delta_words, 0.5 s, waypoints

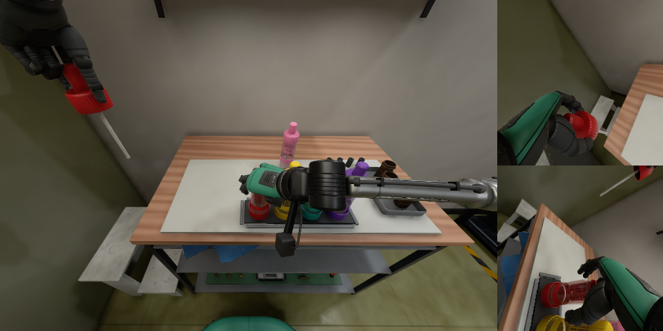R 35 357 275, 9 92 39, -87 -11 48, 73, tips 14 2 124, 24 90 126, 6 90 125, -10 40 66, -22 39 59. L -297 103 321, 1 100 0, 87 -1 -50, 50, tips 16 -14 125, 23 -78 125, 6 -80 126, -10 -43 56, -22 -42 51. Base. Head 0 38. Camera 521, 0 67 74, 100 0 0

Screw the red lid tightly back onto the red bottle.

R down 53 near 2 tipaway 31 ccw 12 tipright 11 close 1t500500500i500501500m500500500r500500500l500500500 L right 165 up 1 tipaway 0 close 15t503455485i498521496m501525491r500500500l500500500 B500500500
